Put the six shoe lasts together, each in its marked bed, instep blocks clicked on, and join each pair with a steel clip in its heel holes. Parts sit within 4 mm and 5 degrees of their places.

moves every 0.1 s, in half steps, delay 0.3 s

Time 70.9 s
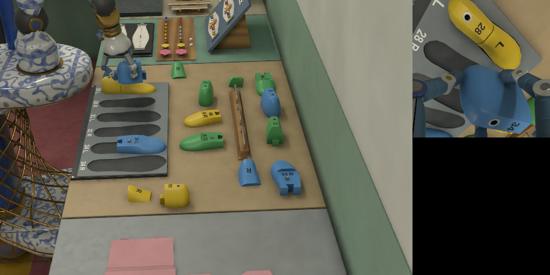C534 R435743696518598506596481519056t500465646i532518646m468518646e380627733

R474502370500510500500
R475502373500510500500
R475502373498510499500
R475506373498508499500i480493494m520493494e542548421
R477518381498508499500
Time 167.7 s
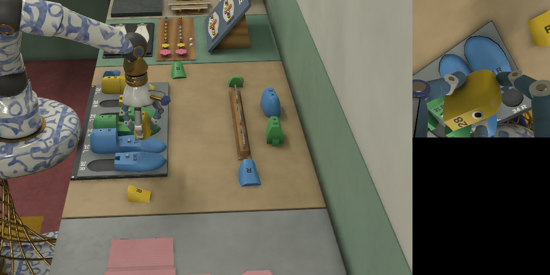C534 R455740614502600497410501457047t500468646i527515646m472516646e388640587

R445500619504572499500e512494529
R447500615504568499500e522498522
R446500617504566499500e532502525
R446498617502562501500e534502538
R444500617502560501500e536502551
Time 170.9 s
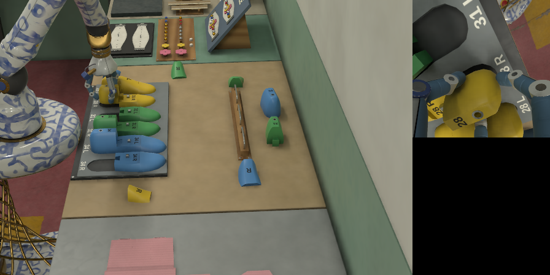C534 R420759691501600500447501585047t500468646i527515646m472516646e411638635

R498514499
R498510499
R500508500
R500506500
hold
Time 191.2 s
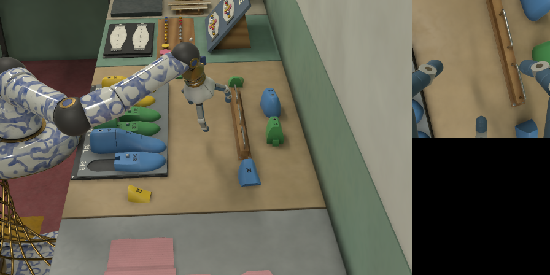C534 R505738635524588541579507439111t500436647i555532646m445532646e422704570

R563502507510494480500
R563504507510494480500
R563504507510496480500
R562502509510496482500
R562502509508496482500
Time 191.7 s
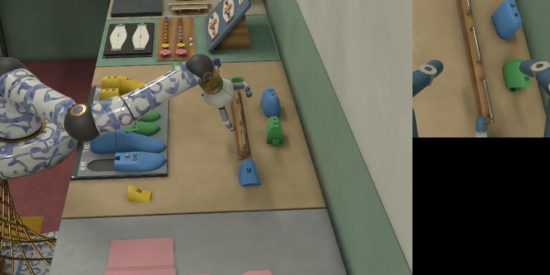C534 R522738637536578552583499444111t500436647i555532646m445532646e427711575

R564504510508496482500
R562506509507498483500
R562508509507498485500
R560508509506498487500
R552514508
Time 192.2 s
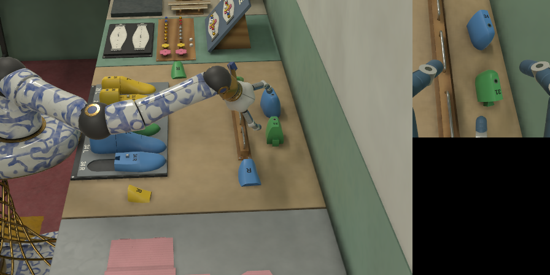C534 R539738639545567560585489448111t500436647i555532646m445532646e433715583

R540518506
R522512505
hold
hold
hold
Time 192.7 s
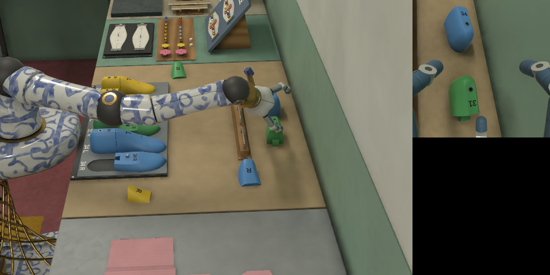C534 R553741641549560563585485449111t500436647i555532646m445532646e442715599

R503514499501502498500
R506528495
R503540497501500498500
R503542499503500499500
R500538500
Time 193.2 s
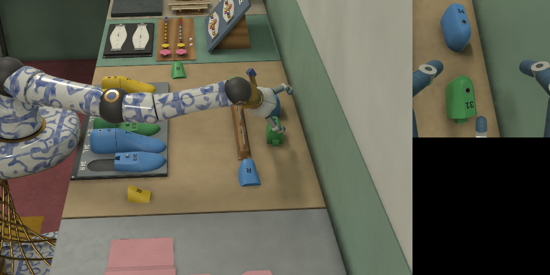C534 R554743641550560563584484448111t500436647i555532646m445532646e442715600

R498530499
R495518503
R492504504498502499500
R491498503497504503500
R491498503496508507500
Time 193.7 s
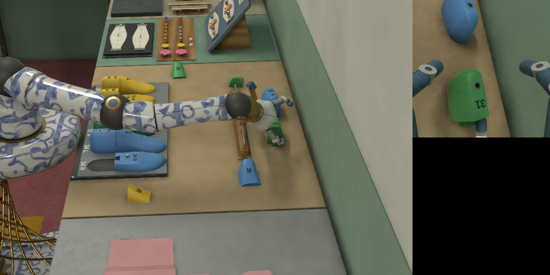C534 R555752640550559563584484448111t500436647i555532646m445532646e442720601

R491500503494512511500
R488500505494514513500
R488500505491514514500
R487500506491516514500
R489500509491516516500e501488503
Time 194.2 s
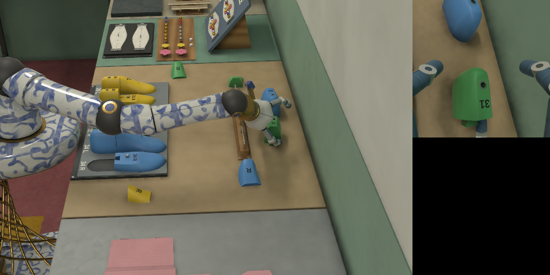C534 R553753641551563559581486444112t500436647i555532646m445532646e440721596

R487500508491518516500e507484504
R488502513491518516500
R487502515491518516500
R489502515490516518500
R491504516490516518500
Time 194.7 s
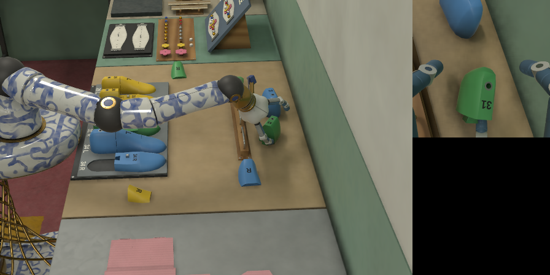C534 R549754643550573546574492433112t500436647i555532646m445532646e440717595

R491502516491516516500
R492504518491516514500
R494504519491516514500
R495504517491514514500
R495502515492512512500
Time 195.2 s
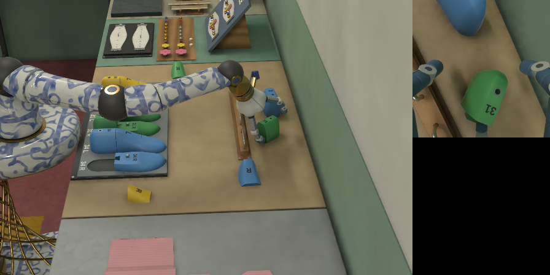C534 R546755646544583533564497423112t500436647i555532646m445532646e442711600

R496504511494512511500
R497500503
R495496494
R494496492
hold
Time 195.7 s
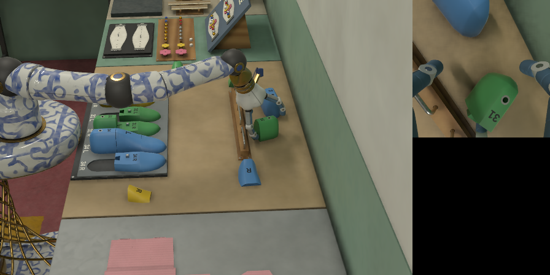C534 R545757650538590522554498416112t500436647i555532646m445533646e445707609

R500500500
hold
R500496500
R500482500
R500464500t500505500i497498500m503498500
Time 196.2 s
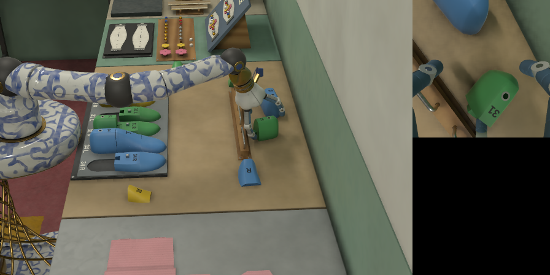C534 R544756649537590522553498415112t500436647i555532646m445532646e445707608

R500450500t500511500i492495500m508495500
R503444497494498498500t500513500i489494500m511493500
R516452490477486493500i489494501m511493501
R528470486460474487500i489494501m511494501
R528498486457472489500t500502500i491495500m505497500
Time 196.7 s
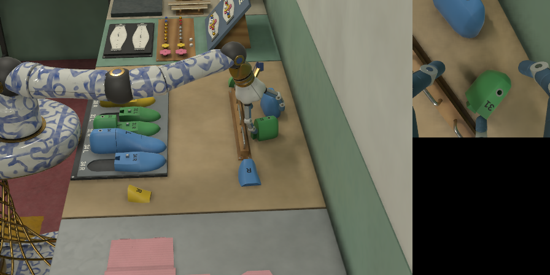C534 R544750649537590522553498415104t500441647i553530646m448531646e445704609

R520516490467480492500t500504500i496498500m504498500
R510516495482490496500i497498500m504498500
Rt500505500m503498500
R500500500t500505500
Rt500512498i486492496m514492496
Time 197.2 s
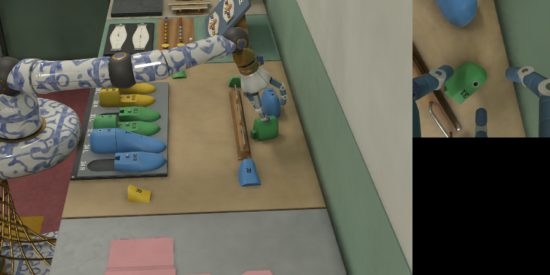C534 R550745646542591504565473429077t500451647i538522647m460523647e447698619

R500504500t500502500i499500500m501500500
R500518500501500498500i502501500
R501536498
R501550498
R500554500
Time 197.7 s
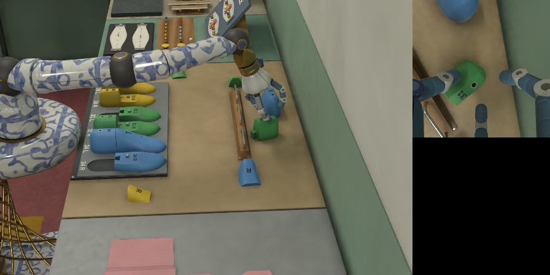C534 R550746646542591502566470431056t500462646i530517645m470518645e447699620

R498550499m499500500
R498536499
R500520500
hold
R500500500
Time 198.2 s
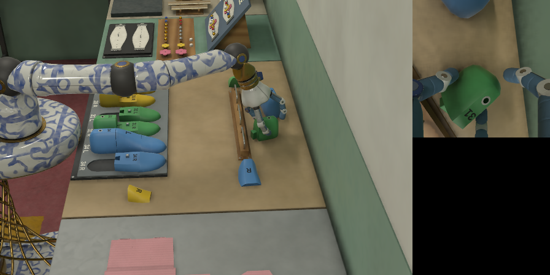C534 R550758646543590502566470431068t500458647i536521646m464521647e447704617

Rt500503500i498499500m503498500
Rt500505500i496498500m505497500
Rt500505500
Rt500505500i496498500m505497500
Rt500506500i496498500m505497500
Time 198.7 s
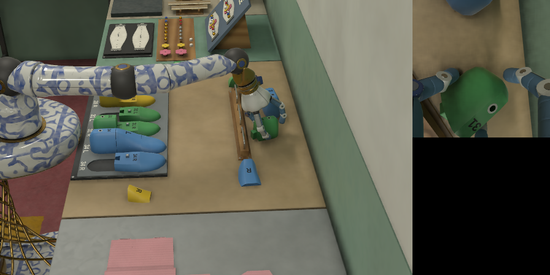C534 R550761645543590502566470431066t500459647i535520646m465520647e447706617

Rt500500499i499500500m501500500
Rt500506498i493496498m508495497
Rt500512496i486491495m515491494
Rt500517495i480488493m520488492
Ri482490494
Rm518488493
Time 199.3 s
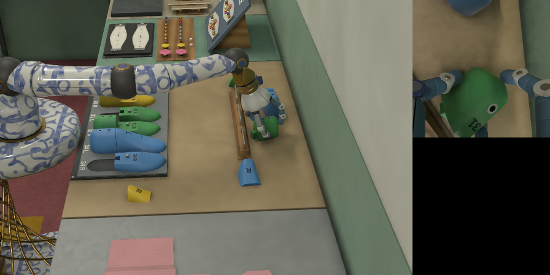C534 R550761645543590502566470431056t500463646i531518646m469518647e447706617

Rm518487493
hold
R500496500
R500480500501504498500
R497456501501512498500
R489426503500530500500i488494496m518486493
R472408508500550500500e498448512
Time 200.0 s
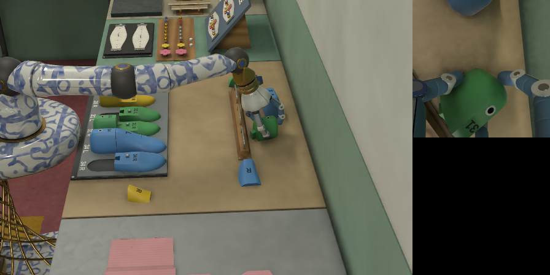C534 R550760646543590502566470431052t500465646i528516646m470518646e447706617

R436422515500566500500e490450484
R402452519500576500500
R386480521500580500500
R384494522500582500500i488495496m518485492
R388498523501584503500
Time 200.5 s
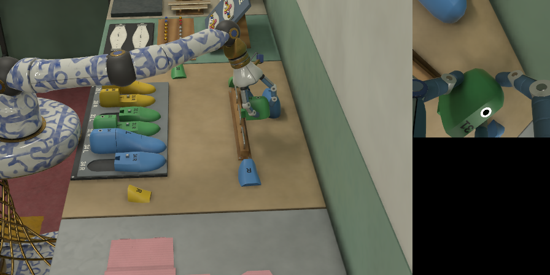C534 R541743648541590486534471411050t500465646i526515645m470518646e446695617

R393498520501586503500
R398498522501584503500e495466528
R399500520501584503500i489495496m517485492e488440532
R398498518501586503500e484436531
R400496517501586503500e491468516
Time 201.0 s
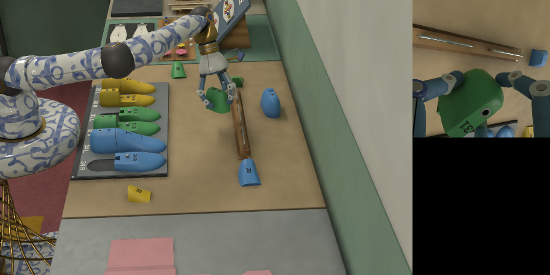C534 R512742652522591464465473410050t500465646i526515645m470517646e444688614

R402498517501584503500e496492499
R402498517502584501500
R402498517504584501500
R398498516504586501500i491495497
R396498517503586503500
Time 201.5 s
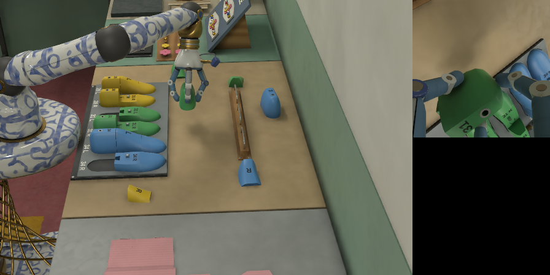C534 R486742657493591460413475458050t500465646i525515645m469517646e441678618

R394498517503584503500e478482449
R388498517503584503500e469474440
R381496517504586501500e459464437
R376496519502582501500e449456437
R374498521504578501500t499515495i492495497
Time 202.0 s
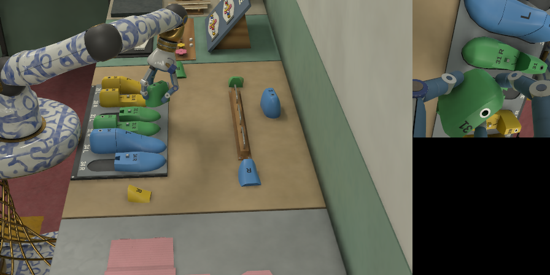C534 R458742662469593478407476528050t500465646i525515645m469517646e437673609

R383512519503566503500
R398526516503552503500
R434538510503530503500t499516495i493496498m518485492e485492483
R469538505e504510493
R492524504e509512499
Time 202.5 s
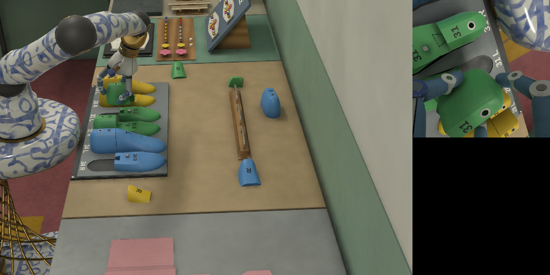C534 R427744668463593502443476579050t500465646i525515645m469517646e424661595

R497508501500502500500e504506499
Re501502498
R500498500
hold
hold
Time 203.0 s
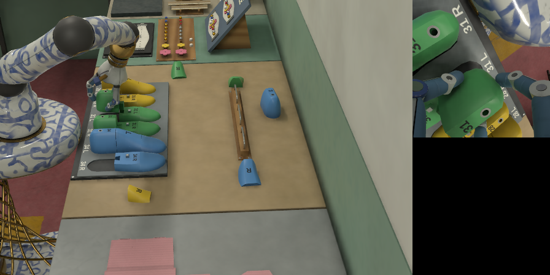C534 R421751669463593506451475583050t500465646i526515645m469517646e423661593

R498504499501498496500
R495508496502496492500
R495510496503496490500
R496508499502498492500
R498508499t499515495i494496498m517484492
R500506500
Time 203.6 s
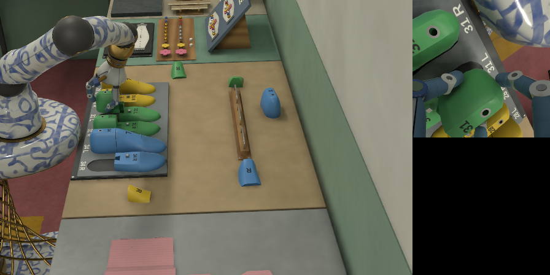C534 R421752669465594507449475583050t500465646i526515645m469517646e422660593

R500504500
R500506500
R500508500
R500508500
R500506500
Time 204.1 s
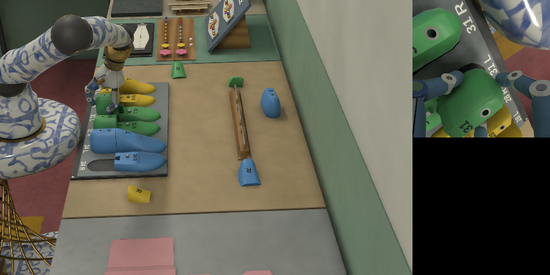C534 R420754668468595507448476582051t500465646i526515645m469517646e422660593

hold
hold
hold
R500506500i494497499m517483492
R500516500
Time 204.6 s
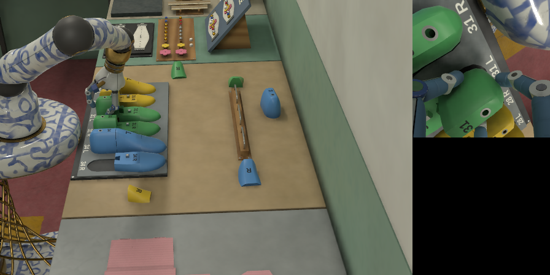C534 R420756668468595507448476582050t500465646i526515645m469517646e423661593

R500518500
R500512500
R500508500
R500506500
R499504497
hold
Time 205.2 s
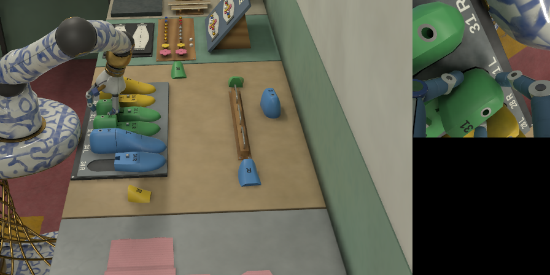C534 R420759668468594507448476582051t500465646i526515646m469516646e424662594

hold
hold
R500500500t499511497i496498499m514489495
Rt500504499i498499500m504495499
Rt500499500i501500500m499500500
Rt500498500i501501500m499500500
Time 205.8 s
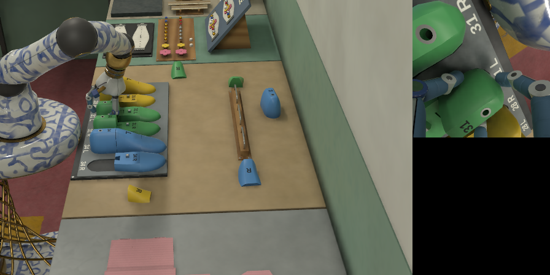C534 R420760668468595507448476582050t500465646i526515646m469517646e424662594

Rt500498500i502501500m499500500
Rt500498500i502502500m499500500
Rt500494500i507504500m495502500
Rt500493500i508505500m494504499
Rt500496501i507504501m496503500
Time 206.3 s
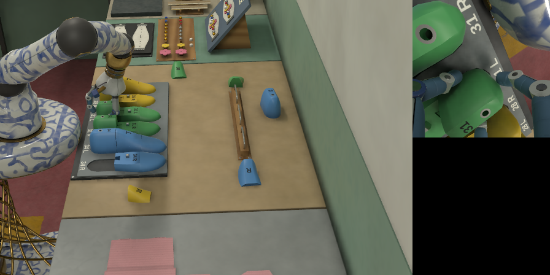C534 R420760668468595507448476582055t500463646i527516646m467518647e425662594

Rt500499500m499501500
R500496500t500501500i502501500m501500500
R500482500m501500500
R500464500i501501500
R499442502
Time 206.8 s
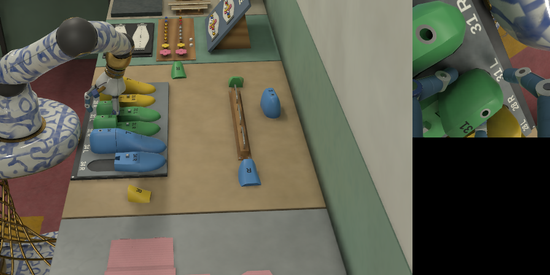C534 R420760668468595507448476582069t500457646i536521647m462521646e424662594

R499424502e470474488
R500414500e467476485
R503412499e466476487
R500424500e473480492
R499442502e480486496
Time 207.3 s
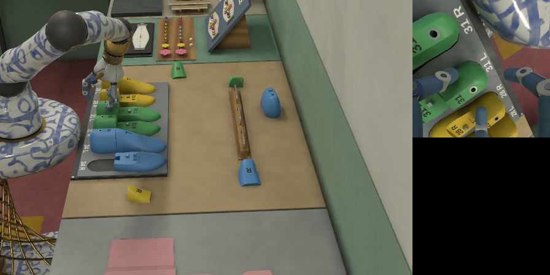C534 R420747668469595507448476582069t500457646i537521647m463521646e419657592

R500468500e492494498
hold
hold
hold
hold
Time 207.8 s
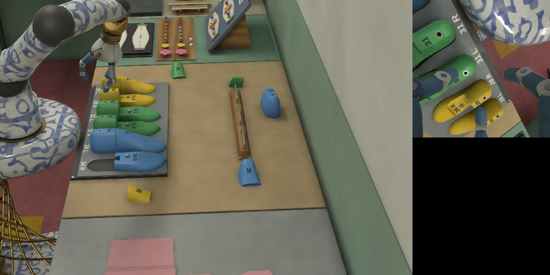C534 R420732668469595507448476582069t500457646i537521647m463521646e413652590

B500505500
B500513500
B499523501
B499532502
B499540502
B499546502
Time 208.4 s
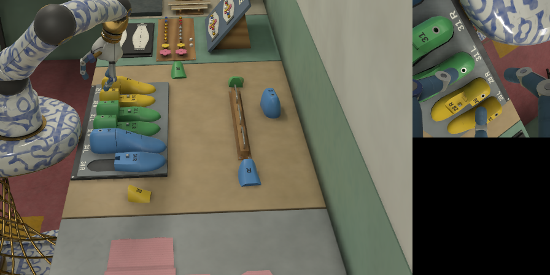C534 R420732672468595507448476582069t500457646i537521647m463521646e413653592

B499549502
B499552502
B499553502
B499552502
B499547502
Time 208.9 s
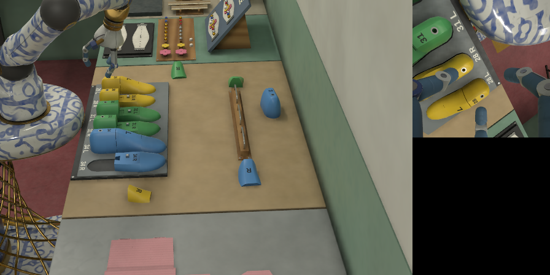C534 R418732695468595507447476582069t500457646i537521647m463521646e412653614

B499542501
B499536501
B499527501
B499517501
B500507500
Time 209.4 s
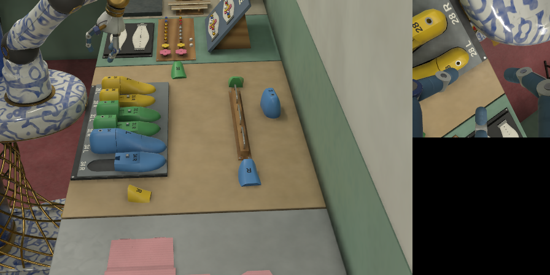C534 R417732720468595507447476581069t500457646i537521647m463521646e411652639

hold
hold
hold
hold
hold
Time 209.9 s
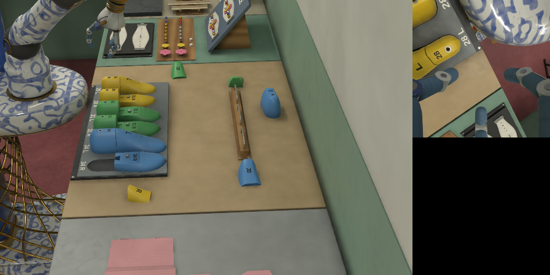C534 R416732726468595507447476581069t500457646i537521647m463521646e410652648

R504504495497500497500
R512514489492498493500
R521524479487496488500
R531532468482494484500e501490517
R539536456476492478500e500488521
R550538447469490471500e499480529
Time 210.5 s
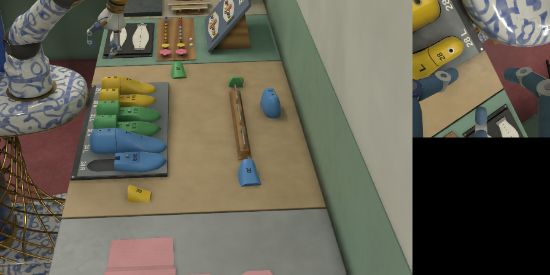C534 R417734725470595504446479581069t500457646i537521647m463521646e410652648

R562536438465488466500e494474538
R576530427462484461500e491470541
R587518425460478456500e487468546
R603504440465470453500e489468549
R629498478477452453500e493476548
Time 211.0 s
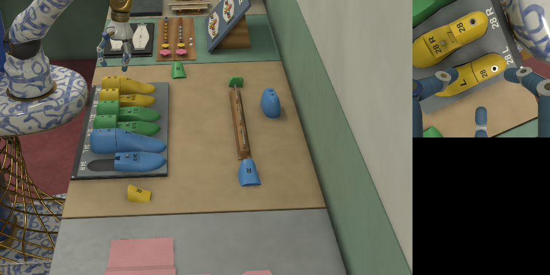C534 R429743712491598480438510578069t500457646i537521647m463521646e410648655

R653494528489430457500e501484549
R663486569492410460500e506490548
R661476595487396462500e506492548
R646466607478386464500e504492547
R621460616467380464500e502492547
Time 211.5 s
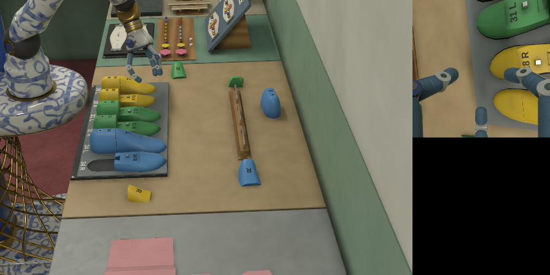C534 R460745702537585464428551547069t500458646i537521647m463521646e409642666

R589462616456376467500e498492546
R559468611443372469500e496492545
R532482596432372470500e495492542
R510496575422374473500e495494541
R492512546413380477500e492496537
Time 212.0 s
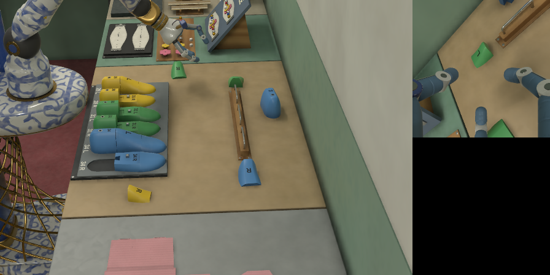C534 R496736730575565507442571459069t500457646i537521647m463521646e411641679

R482524509404384480500e491494535
R482528469400392485500e487494534
R490522434396400490500e485492533
R498510401391412493500e483492532
R508488377390420495500e481490534
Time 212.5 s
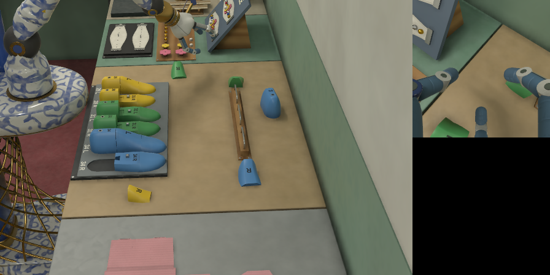C534 R498737746561570537537516408069t500458646i537521647m463521646e409639691

R519466361394434498500e480492531
R525442355394444502500
R528422360398456503500
R528418379406464504500
R527440410418466506500
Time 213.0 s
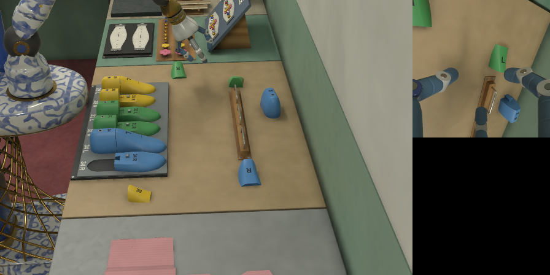C534 R498737719547588500587454480069t500458646i537521647m463521646e405637698

R528480450436464511500
R526516483450464513500e531522514
R524536503462466515500e536524507
R518538508473470512500e530522503
R513532506482476511500e523518501
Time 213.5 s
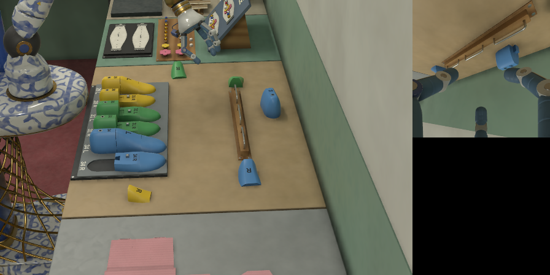C534 R504722690550573454584470545069t500458646i537521647m463521646e404637703

R506522506489486507500e515510500
R503510503495494503500e508506501
R501502503497498501500
hold
hold
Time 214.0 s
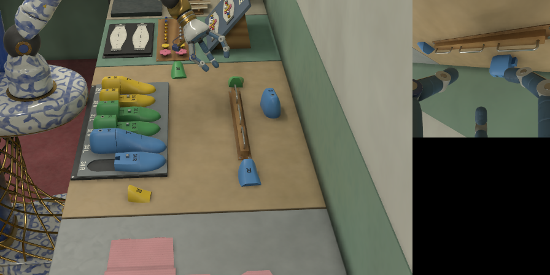C534 R509729691554568450573492568069t500458646i537521647m463521646e411642704

hold
R514492496t500495500i505502500m496503500
R534486492t500489500i510505500m491505500
R564486485501500498500t500484500i514508500m487508500
R590490480t500487500i512507500m488507500
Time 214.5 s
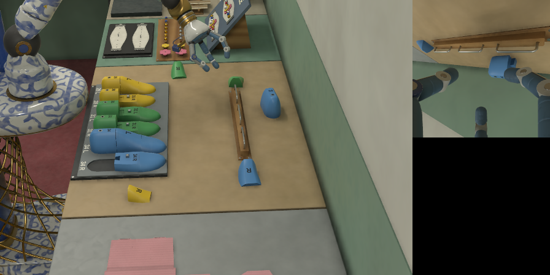C534 R509730691554568450572494569069t500457646i537521647m463521646e411642704

R608494476
R615498474
R620508473499498496500
R617520474
R599540479
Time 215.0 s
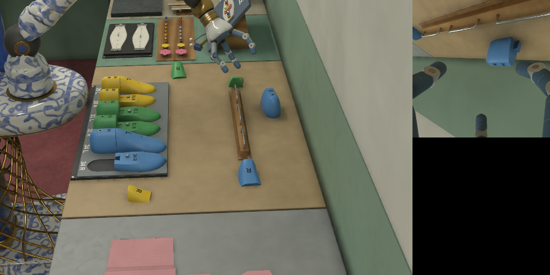C534 R530727686553568450573494568103t500440646i552530647m449530647e422652701

R577556482
R545558489
R520544498
R506522502
R502508501
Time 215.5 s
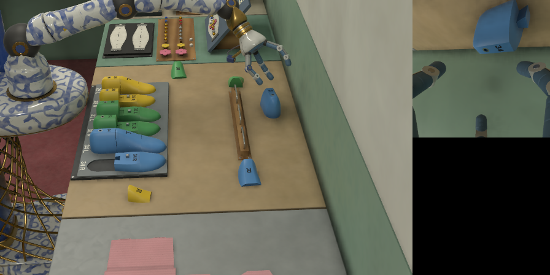C534 R555736680554568450572493569104t500440646i552530647m448530647e440683698

hold
R500500500
R500502500
R502516501
R501530503
